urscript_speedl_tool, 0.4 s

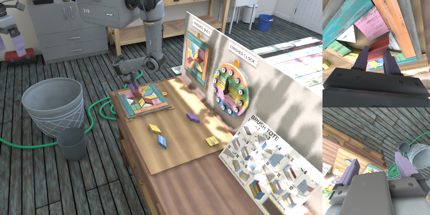R -547 399 822, 0 100 0, -91 0 41, 94. L -174 951 1365, 35 93 -14, 37 0 93, 39. Base. Camera 1034, 0 63 78, 100 -1 0

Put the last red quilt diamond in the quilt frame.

speedl(in_tool([0.000, 0.000, 0.000, 0.00, 0.00, 0.00]), a=5) # right
rq_move(0) # right
speedl(in_tool([0.008, 0.002, 0.024, -0.01, -0.02, 0.00]), a=5) # left
rq_move(179) # left
set_base([0.000, 0.000, 0.000])
